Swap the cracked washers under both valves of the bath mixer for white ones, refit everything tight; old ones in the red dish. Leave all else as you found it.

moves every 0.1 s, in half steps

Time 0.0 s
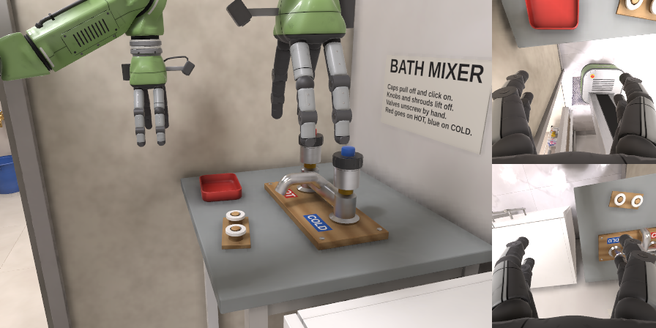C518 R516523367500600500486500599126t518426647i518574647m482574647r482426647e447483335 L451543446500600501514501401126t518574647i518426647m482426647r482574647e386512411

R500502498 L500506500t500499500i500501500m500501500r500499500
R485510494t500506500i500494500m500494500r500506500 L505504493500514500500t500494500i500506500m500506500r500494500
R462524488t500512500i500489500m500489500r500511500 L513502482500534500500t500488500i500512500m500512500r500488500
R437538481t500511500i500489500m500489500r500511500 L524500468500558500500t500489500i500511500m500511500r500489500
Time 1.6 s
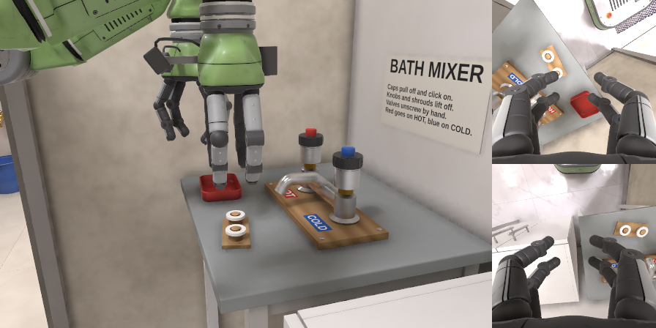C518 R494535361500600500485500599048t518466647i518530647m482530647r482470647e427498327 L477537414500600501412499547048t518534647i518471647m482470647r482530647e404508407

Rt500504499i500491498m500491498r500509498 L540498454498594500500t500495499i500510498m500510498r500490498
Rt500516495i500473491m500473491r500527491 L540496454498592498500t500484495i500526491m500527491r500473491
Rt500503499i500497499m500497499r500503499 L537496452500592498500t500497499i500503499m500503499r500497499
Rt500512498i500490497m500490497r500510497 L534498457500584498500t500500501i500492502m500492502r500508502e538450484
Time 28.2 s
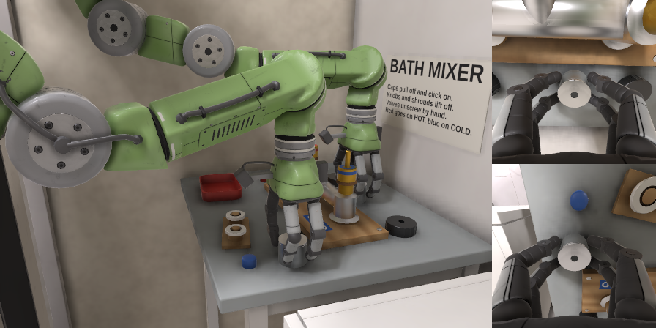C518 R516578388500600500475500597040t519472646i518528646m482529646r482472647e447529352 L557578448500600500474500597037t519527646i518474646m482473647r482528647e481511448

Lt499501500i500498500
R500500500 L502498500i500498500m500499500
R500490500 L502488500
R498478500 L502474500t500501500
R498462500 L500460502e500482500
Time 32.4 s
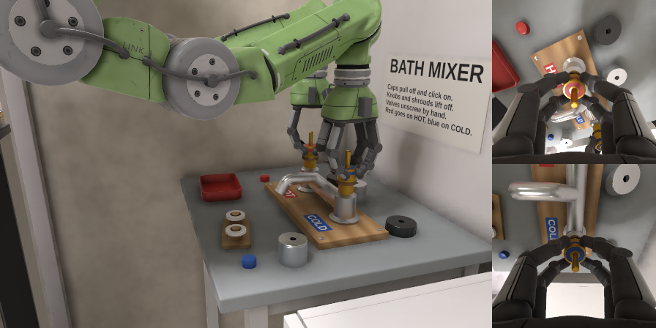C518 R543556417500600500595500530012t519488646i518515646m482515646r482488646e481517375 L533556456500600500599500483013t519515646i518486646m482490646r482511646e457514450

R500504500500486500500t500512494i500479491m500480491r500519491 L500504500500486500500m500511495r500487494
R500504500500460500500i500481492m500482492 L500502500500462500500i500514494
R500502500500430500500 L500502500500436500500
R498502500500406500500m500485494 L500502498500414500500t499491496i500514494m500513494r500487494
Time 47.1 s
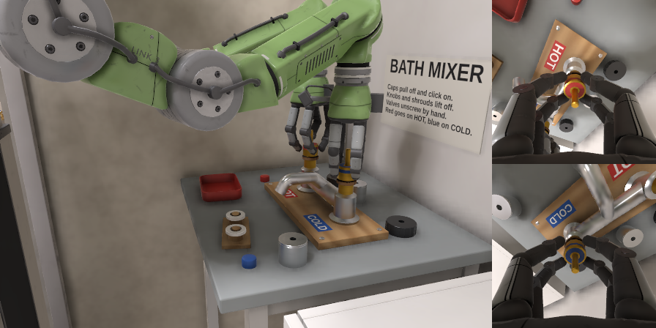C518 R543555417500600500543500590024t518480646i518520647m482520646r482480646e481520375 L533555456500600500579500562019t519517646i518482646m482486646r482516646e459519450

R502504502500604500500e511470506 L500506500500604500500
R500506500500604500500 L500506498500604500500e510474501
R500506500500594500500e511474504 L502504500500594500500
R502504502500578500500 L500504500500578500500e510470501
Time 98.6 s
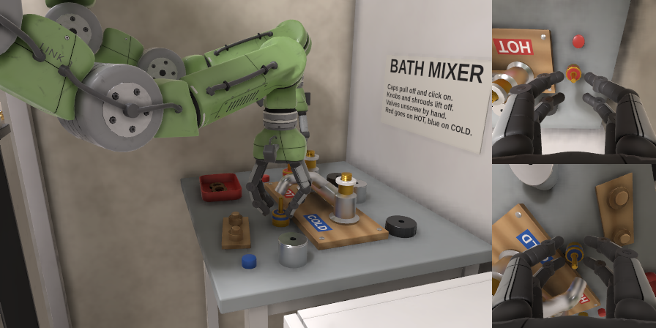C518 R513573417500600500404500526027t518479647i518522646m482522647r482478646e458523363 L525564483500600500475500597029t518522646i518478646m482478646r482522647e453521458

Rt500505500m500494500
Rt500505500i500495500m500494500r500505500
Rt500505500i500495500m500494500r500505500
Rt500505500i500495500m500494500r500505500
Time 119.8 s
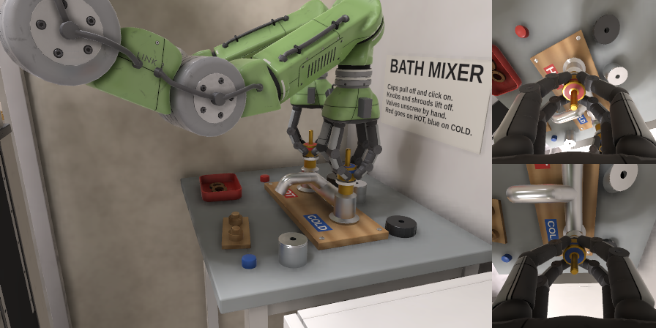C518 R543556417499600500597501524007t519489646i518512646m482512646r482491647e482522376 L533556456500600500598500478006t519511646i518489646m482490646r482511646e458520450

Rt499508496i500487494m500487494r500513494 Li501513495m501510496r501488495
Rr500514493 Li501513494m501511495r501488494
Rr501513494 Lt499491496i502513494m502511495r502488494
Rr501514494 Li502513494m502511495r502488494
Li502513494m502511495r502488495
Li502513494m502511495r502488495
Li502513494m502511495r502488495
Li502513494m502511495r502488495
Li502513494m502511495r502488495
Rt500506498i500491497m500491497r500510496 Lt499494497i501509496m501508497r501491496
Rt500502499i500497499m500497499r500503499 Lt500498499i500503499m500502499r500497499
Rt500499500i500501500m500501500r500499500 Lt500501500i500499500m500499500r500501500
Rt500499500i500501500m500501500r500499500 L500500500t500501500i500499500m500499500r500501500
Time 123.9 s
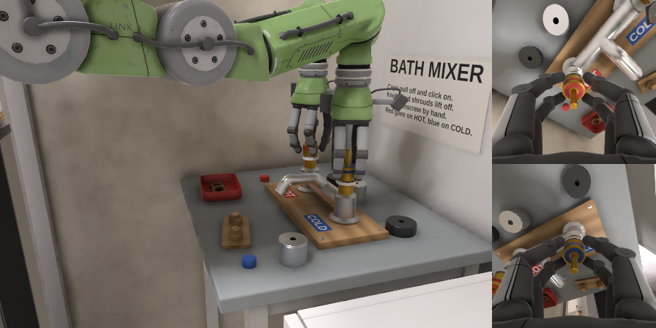C518 R543556417500600500492500400024t518480646i518520647m482520647r482480647e480506374 L533556456499600500448500415024t518520647i518480646m482480647r482520647e457507450

R498502500500400500500 L500504500500400498500e506484501
R500504500500414500500 L500504498500414500500
R500504500500436500500 L500504498500434500500
R500502500500464500500 L502500498500464500500
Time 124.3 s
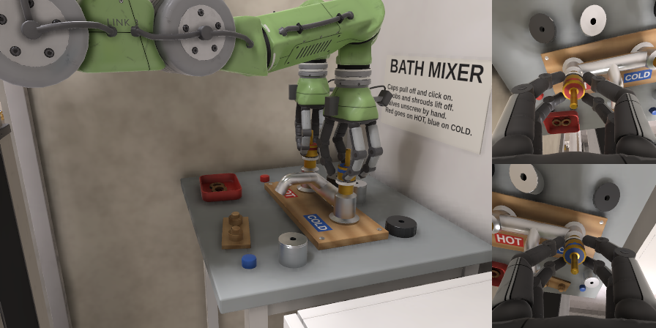C518 R543556417500600500552500414024t518480646i518520647m482520647r482480647e480504374 L533556456500600500508500400024t518520647i518480646m482480647r482520647e456507450

L500504500
R500502500 L500502500
hold
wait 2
L500504498
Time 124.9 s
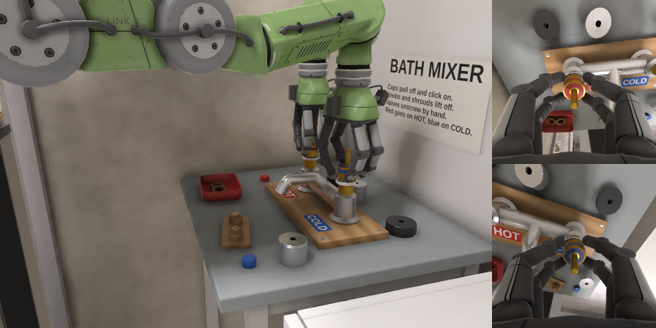C518 R543556417500600500556500417024t518480646i518520647m482520647r482480647e480503374 L533556456500600500512500401024t518520647i518480646m482480647r482520647e456506450

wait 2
Ri500499500m500499500r500501500 Lt500499500m500501500r500499500
Rt500504500i500494500m500495500r500506500 Lt500494500i500504500m500506500r500495500
Rm500495500 Lr500495500
Rt500504500i500494500m500495500r500506500 Lt500494500i500504501m500506500r500495500
Rt500504501i500494500m500495500r500506500 Li500504501m500506500r500495500
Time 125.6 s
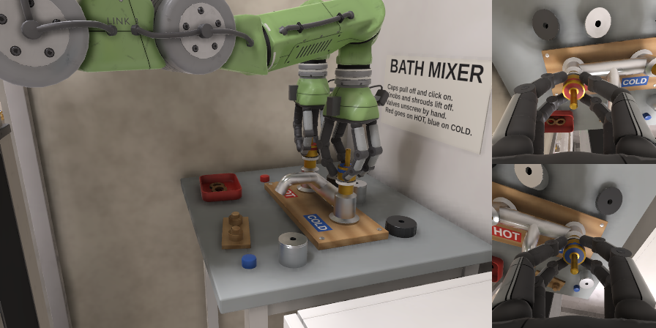C518 R543556417500600500556500417015t518484646i518515647m482516647r482485647e480503374 L533556456500600500512500401016t518514647i518483647m482485647r482516647e456506450

Rt500504501i500499500m500495500r500506500 Lt500499500i500505500m500506500r500495500
Rt500505500i500500499m500494500r500501499 Lt500500499i500506499m500501499r500495500
Rt500504498i500492497m500494498r500507497 Lt500495498i500505498m500506497r500496498
Rt500508495i500483493m500487493r500514493 Lt500489496i500512495m500513494r500489495
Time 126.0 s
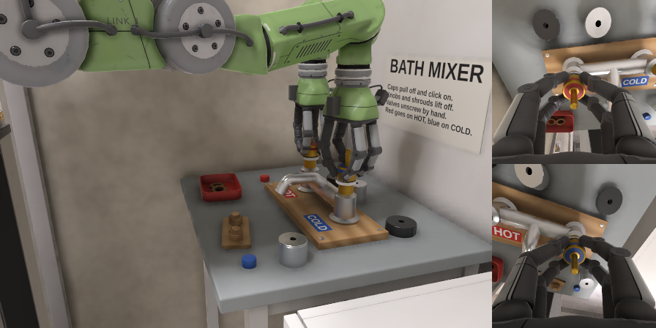C518 R543556417500600500556500417011t518487647i518515647m482513648r482487647e480503374 L533556456500600500512500401013t519514647i518486647m482487647r482512647e456506450

Rt500512493i500476489m500480489r500521490 Lt500485494i500518492m500519492r500483492
Rt500513494i500479490 Lt500489495i500514494m500515494r500487494
R498500500502516500500t500512495m500482492 L500500498500516500500
R498500500502540498500i500481491 L500500498500540500500t499490496i500514494
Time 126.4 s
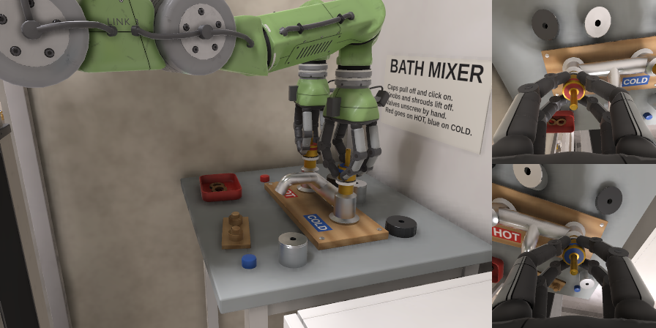C518 R543557417500600500553500415007t519489646i518511646m482511646r482490646e479504374 L533556456500600500508500400008t519511646i518487646m482490646r482510646e456507450

R500500500500568500500r500518492e502482502 L500500498500566500500i500515494m500514494e510494501
R500500500500590500500 L500502498500588498500r500487494
R500500500500602500500 L500502498500602498500t499489495i500517492m500516492r500486493
R500500500500604500500 L500502498500604500500t499488495i500518492m500517492r500485493
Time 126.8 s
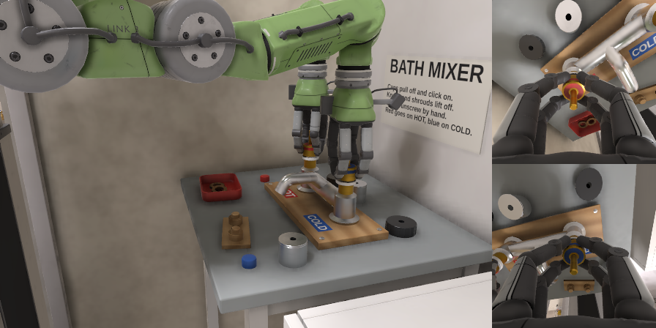C518 R543557417500600500495500400006t519489646i518511646m482511646r482490646e479506374 L533556456500600500451500413008t519510646i518487646m482490646r482510646e456511450

R500500500500604500500 L502500498500606500500t499487494i500520491m500519491r500483492
R500500500498606500500 L502500498500606500500
R498500500498606500500 L500500498500604500500
R500500500500604498500 L500500498500604500500
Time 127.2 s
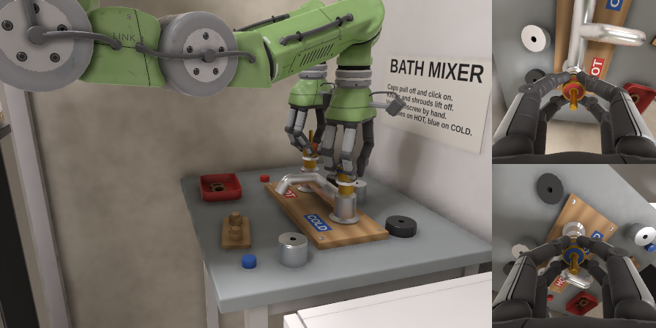C518 R543557417499600500427500432006t519489646i518511646m482511646r482490646e480510374 L533557456500600500404500471007t519510646i518487646m482490646r482510646e457514450

R500500500500604498500 L500500498500606500500
R498500500500606500500 L499500496500606500500
R500500500500606500500 L499500496500604500500
R500500500500604500500 L499500496500604500500
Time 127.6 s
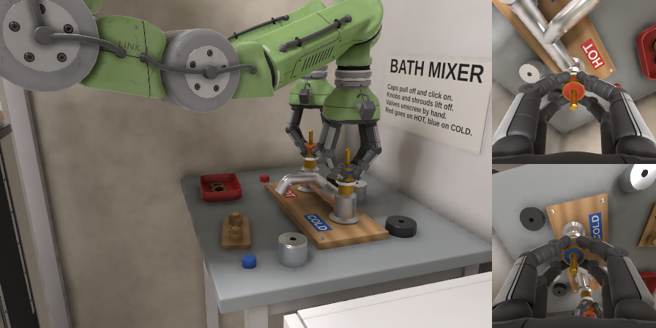C518 R543557417500600500400500501006t519489646i518511646m482511646r482490646e480515374 L533557456500600500411500546006t519510646i518488646m482490646r482510646e458517450

R498500500500604500500 L499500496500606500500
R500500500500604500500 L499500496500606500500
R500500500500604500500e513480508 L497500496500604500500e512474502
R498500500500606500500 L498500498500604500500e508464501
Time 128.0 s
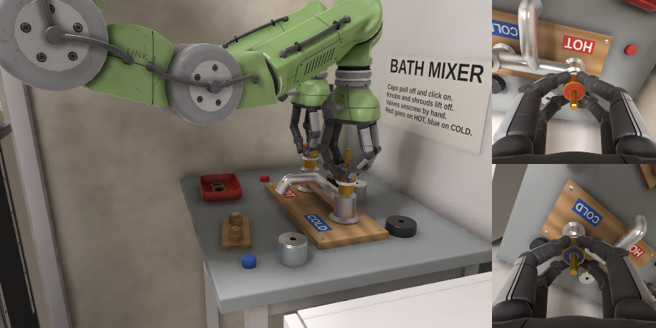C518 R543557417500600500429500570006t519489646i518511646m482511646r482490646e481518375 L533557456500600500468500595006t519510646i518488646m482490646r482510646e458519450

R498500500500606500500 L498500498500604500500i501519491m501518492r501483492
R498500500500604500500e513480508 L498500498500606500500e514474502
R498500500500604500500 L498500498500606500500
R498500500500604500500 L498500498500604500500e510470502
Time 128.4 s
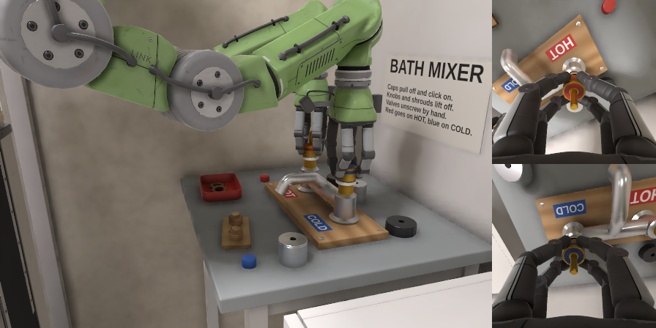C518 R544557417500600500497500600006t519489646i518511646m482511646r482490646e481521375 L533557456500600500543500590006t519510646i518488646m482491646r482510646e458520450

R498500500500606500500t498511495i501481491m501482491r501518491e513472508 L498500498500606500500t498488494i501519491m501517491r501482491
R498500500500606500500i501481491m501482491r501518491 L498500498500604500500i501519491m501517491r501483491e510468502
R498500500500604500500i501481491m501482491r501518491e509464507 L498502500500604500500i501518491m501517491r501482491
R498500500500604500500i501481492m501482491r501518492 L498500500500604500500i501518491m501517492r501483492e510468502
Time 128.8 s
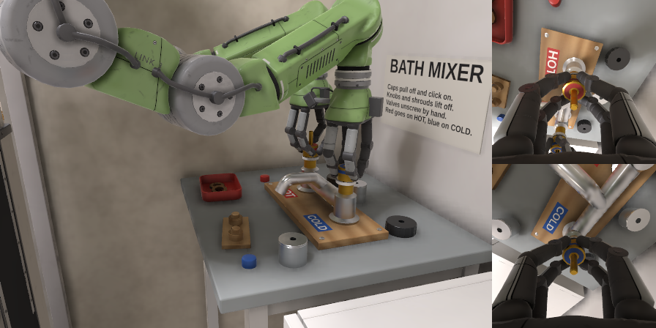C518 R543557417500600500567500574006t519489646i518511646m482511646r482490646e481521375 L533557456500600500593500536007t519511646i518488646m482491646r482510646e458520450

R498500500500594500500i501482492m501482491r501518492e511468506 L500500500500596500500i501518491m501517492r501483491
R498500500500578500500i501481491m501482491r501518491 L500500500500578500500i501518491m501517491r501483491e510470501
R498500500500552500500i501481491m501482491r501518491 L500500500500552500500i501518491m501517491r501483491
Ri501481491m501481491r501517492 Li501518491m501517492r501483492
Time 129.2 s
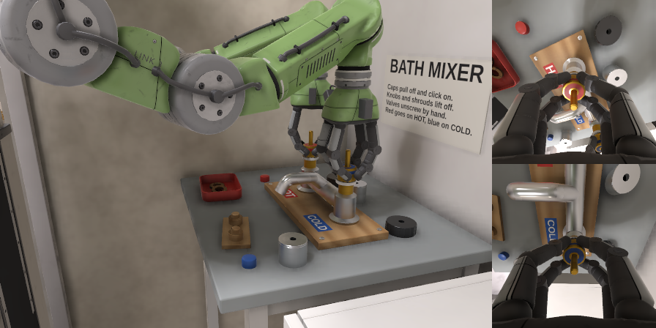C518 R543557417500600500596500527006t519489646i518511646m482511646r482490646e481521375 L533557456500600500598500480007t519510646i518488646m482491646r482510645e458519450

Ri501481491m501481491r501517492 Li501518491m501517492r501483492
R498500500500500500500i501481491m501481491r501518492 L498500500500500498500i501518491m501517492r501483492
Ri501481491m501481491r501518492 Li502518491m502517492r502483492
Ri501481491m501481490r501518491 Li502518491m502517491r502483491
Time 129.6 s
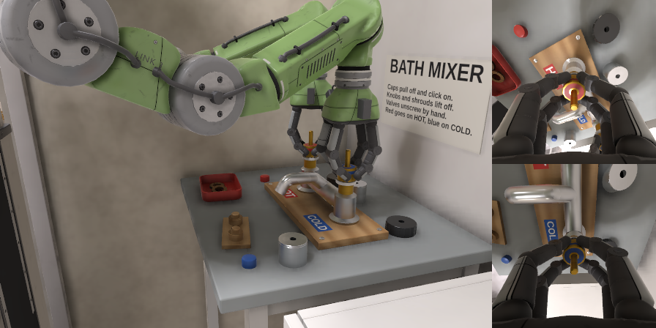C518 R543557417500600500597500524006t519489646i518511646m482511646r482490646e481522375 L533557456500600500598500478007t519510646i518488646m482491646r482510646e458520450

Ri501482492m501482491r501517492 Li502517492m502516492r502483492
Rt500505498i501491497m501491497r501508497 Lt499494498i501509497m501508497r501492497
Rt500499500i500499500m500500501r500500501 Lt500501500i500500501m500500501r500500501
Ri500501500m500501500r500499500 Li500499500m500499500r500501500
R500502500500498500500t500498500i500501499m500501499r500499499 L500502500500498500500t500501499i500499499m500499499r500501499
R500504502500496500500t500498500i500501499m500501499r500498499 L500502500500496500500t500501499i500498499m500498499r500501499
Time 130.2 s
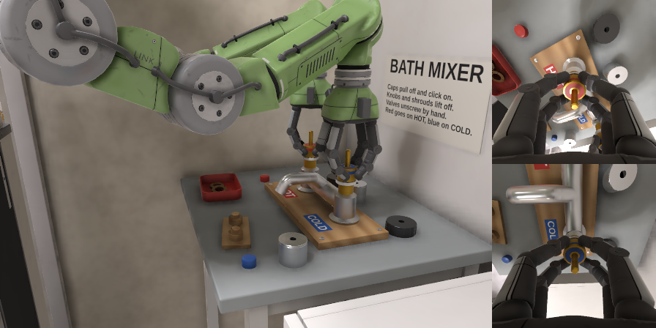C518 R543556417500600500597500524011t519487646i518514648m482514647r482488647e481521375 L533556456500600500598500478011t520513647i518486647m482489647r482513647e458519450

R500504502500494500500t500497500i500502499m500502499r500497499 L500502500500494500500t500503499i500497499m500497499r500503499
R500504502500478500500t499493500i500506499m500506499r500492499 L500504500500480500500t499507500i500493500m500491500r500507500
R500506500500456500500i500506499m500507499r500491499 L500506500500458500500t499507500i500493500m500491500r500508500
R500508500500432500500t500497500m500506500r500493500e505456503 L500506498500432502500t499504500i500497500e508472501
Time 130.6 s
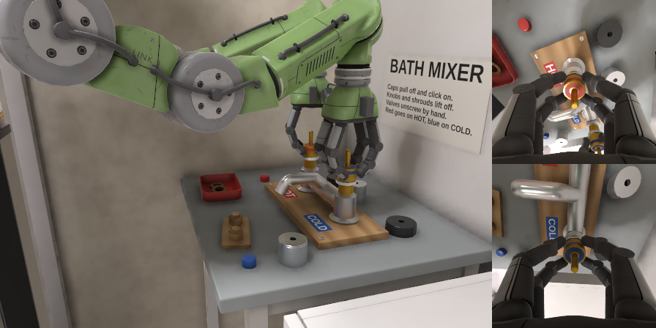C518 R543556417500600500592500540023t518481646i518519646m482519646r482481646e481521375 L533556456500600500600500494024t519520646i518480646m482481646r482519646e458518450

R502506500500410500500i500501500m500502500r500498500 L500506498500410500500t500501500m500498500r500502500
R500506500500398500500m500499501r500501501 L502506500500398500500m500501500r500499500
R500506500500396500500 L500506500500396500500i500501500
R500504500500396498500 L500502498500396500500
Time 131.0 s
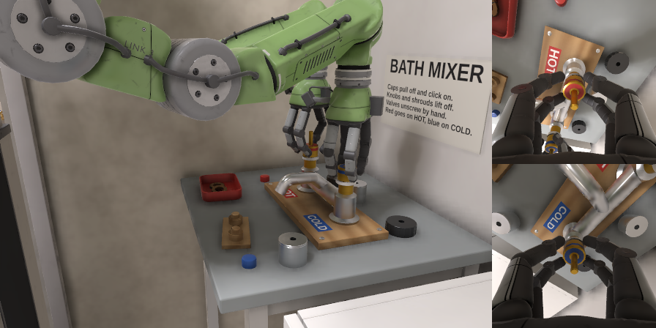C518 R543556417499600501544500590024t519480646i518520646m482521647r482479647e481517375 L533556456500600500580500560025t519521646i518479646m482480646r482520646e457516450

R500504500500396498500r500501500 L500504498500396500500
R500504500500396500500 L500504498498396500500
R500504500498396500500 L500504500500396500500
R500504502500396500500 L500504500500396500500
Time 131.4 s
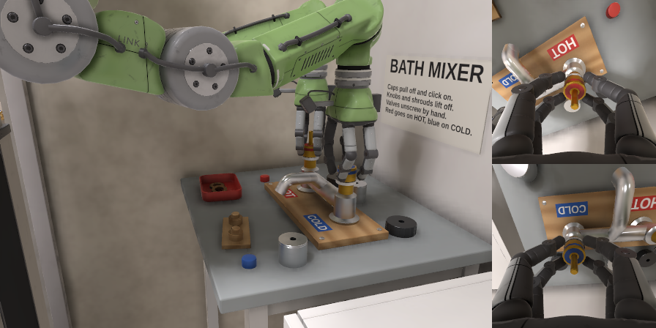C518 R543557417500600500470500596024t519480646i518520646m482520647r482480647e480513374 L533556456500600500517500599025t519521646i518480646m482480646r482520646e457511450

R500502502500396500500 L500504500500396500500
R500502500500396500500 L500502500500396500500
R500504498500396500500e505468503 L500502498500396500500e506466501
R500504500500396500500 L500502498500396500500
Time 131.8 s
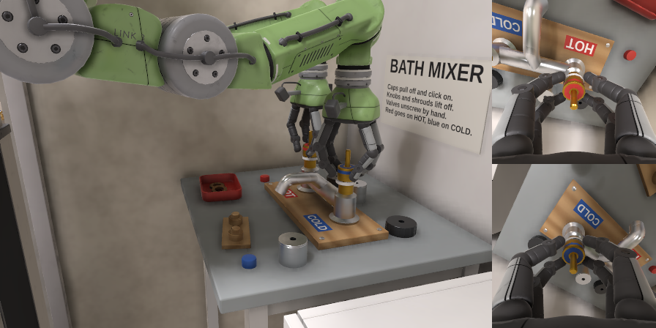C518 R543557417499600500413500549024t519480646i518520646m482520647r482480647e480510374 L533556456500600500444500583025t519521646i518480646m482480646r482520646e456508450

R500502500500396498500 L500504500500396500500e506478501
R500502500500396498500 L500504500500396500500
R500504500500396500500 L500502498500396498500e506480501
R500504500500396500500e507468503 L500502498500396500500e506482501
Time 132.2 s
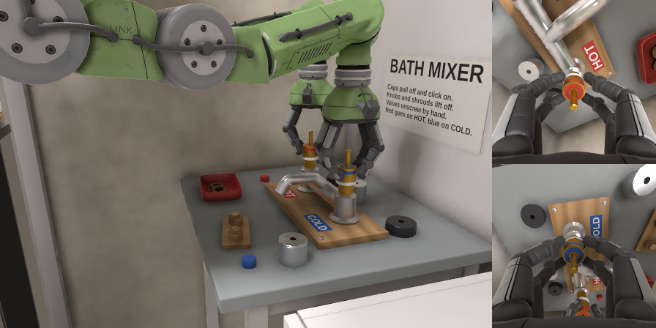C518 R543557417500600500403500475024t519480646i518520646m482520647r482480647e480507374 L533556456500600500402500522025t519521646i518480646m482480646r482520646e456507450

R500502500500396500500 L500504500500396500500
R498504500500396500500 L500502500500396500500e508478501
R500502500500396500500 L500502498500396500500
R500504500500396500500 L500502498500394500500e506480501
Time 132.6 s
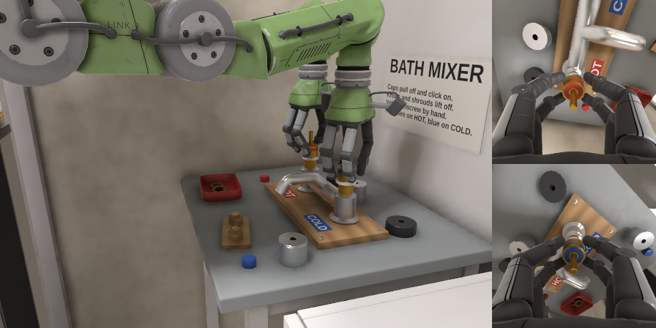C518 R543557417500600500447500415024t519480646i518520646m482520647r482480647e479505374 L533556456500600500414500449025t519521646i518480646m482480646r482520646e456507450

R500502500500396500500e505472503 L500502500500394500500
R498502500500396500500 L500504500500396500500e506484501
R500502500500396500500e504480501 L500502500500396498500
R500502500500406500500 L500506498500406500500e506484501
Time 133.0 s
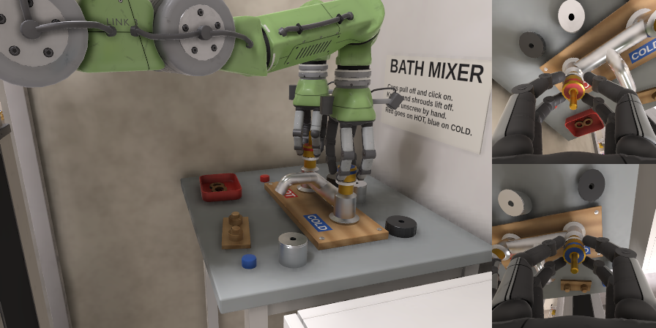C518 R543557417500600500520500402024t519480646i518520646m482520647r482480647e479504374 L533557456500600500474500403025t519521646i518480646m482480646r482520646e456507450

R500502500500422500500 L500502500500422500500
R500504500500448500500 L500504500500450500500
L500502500500478500500
hold
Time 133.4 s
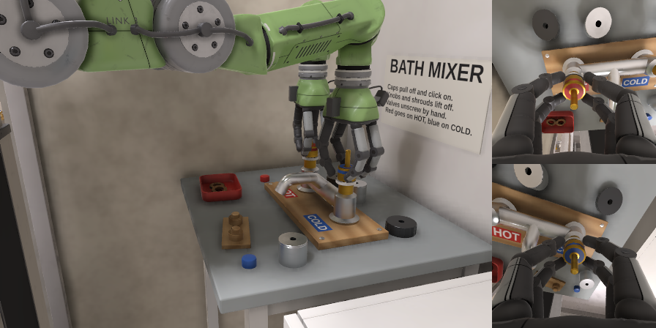C518 R543557417500600500556500417024t519480646i518520646m482520647r482480647e479503374 L533557456500600500513500401025t519521646i518480646m482480646r482520646e456507450

R500502500500500500500 L500502498
hold
Rm500499500r500501500
Rt500504500i500496500m500495500r500506500 Lt500495500i500504500m500504500r500495500
Rm500495500 Lt500490500r500491500
Rt500504501i500496501m500495500r500506500 Lt500496500i500504500m500504500r500496500
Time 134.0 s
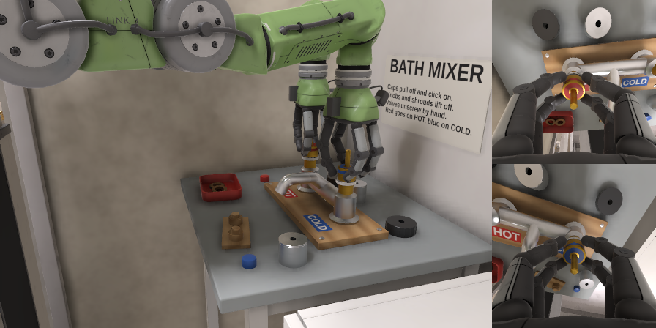C518 R543557417500600500556500417019t519483646i518518646m482517647r482484647e480503374 L533556456500600500513500401018t519516646i518482646m482483646r482516646e456507450

Rt500504501i500496501m500494500r500506500 Lt500496500i500505500m500504500r500496500
Rt500505500i500495500m500494500r500506500 Lt500501500m500504500r500497500
Rt500506499i500494499m500500499r500500499 Li500502500m500505500
Rt500502499i500497499m500497499r500503499 Lt500495498i500507497m500506497r500494497
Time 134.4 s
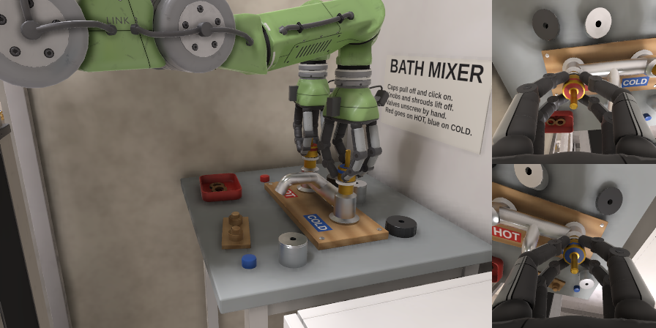C518 R543557417500600500556500417010t519488647i518514647m482514647r482487647e479503374 L533556456500600500513500401014t519515647i518485647m482486647r482513647e456507450

Rt500509496i500487494m500485493r500515493 Lt500487495i500517493m500515493r500484493
Rt500514493i500479490m500476489r500523489 Lt500485493i500520490m500519490r500480490
Rt500514493i500479490r500523489 Lt499488494i500519491r500482491
R498500500500516500500r500521490 L500500498500516500500t499490495m500517492
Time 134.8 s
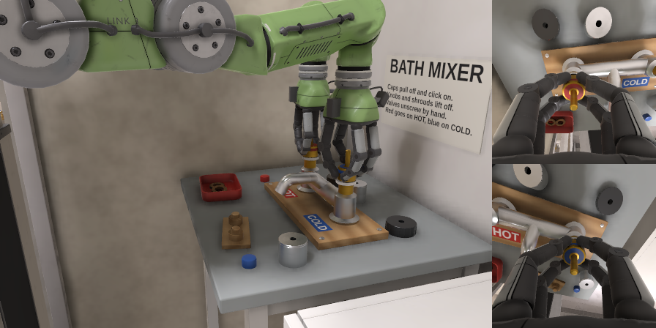C518 R543557417500600500555500417005t520490645i518511646m482511646r482489646e479503374 L533557456500600500512500401006t519510645i518488645m482489645r482510645e456507450

R498500500500542500500t499512495 L500500498500542500500t499490496
R498500500500570498500 L500500498500572500500
R498500500500592498500 L500500498500594498500
R500500500500604500500 L500500498500606498500t499489495i500519491m500518492r500482491
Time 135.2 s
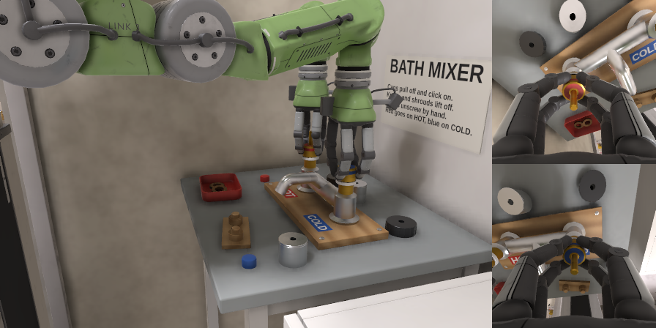C518 R543557417500600500503500400005t520490646i518511646m482511646r482490646e479506374 L533557456500600500457500410006t519510645i518488645m482489645r482510645e456509450

R500500500502608500500t499514493i500478489m500476488r500523488 L500500498500610500500t499487494i500522489m500520490r500479489
R498500500500608498500t499516492i500476487m500474486r500526486 L500500498500612500500t499485492i500524487m500523488r500476487
R498500500500608498500t499517491i500473485m500471484r500528484 L500500498500612500500i500526486m500524487r500475486
R498500500500608500500i500474486 L500500498500610500500
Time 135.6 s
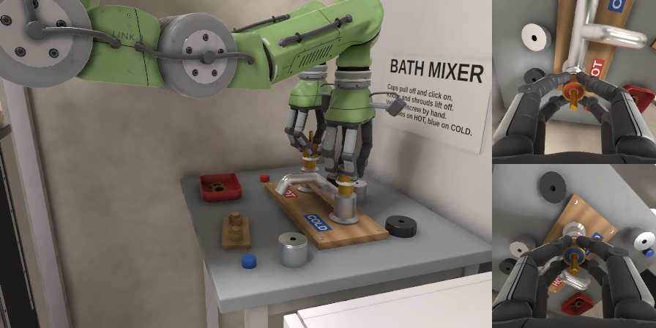C518 R543557417500600500432500427004t520491646i518511646m482511646r482490646e479510374 L533557456500600500405500469005t519509645i518488645m482489645r482510645e457512450

R498500500500608500500 L500500498500610500500
R500500500500610500500t498517491 L500500498500610500500
R500500500500610500500 L500500498500610500500
R498500500500608500500 L500500498500610500500
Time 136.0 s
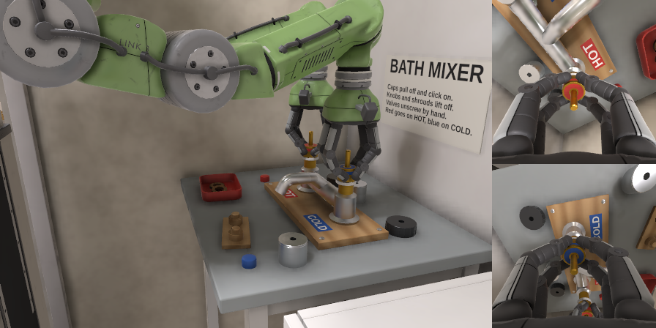C518 R543557417500600500400500498004t520491646i518511646m482510646r482490646e480515374 L533557456500600500412500547005t519510645i518489645m482490645r482510645e457516450

R498500500500608500500 L500500498500612500500
R498500500500608500500 L500500498500610500500
R498500500500608500500 L500500498500610500500
R498500500498608500500 L498500498500610500500
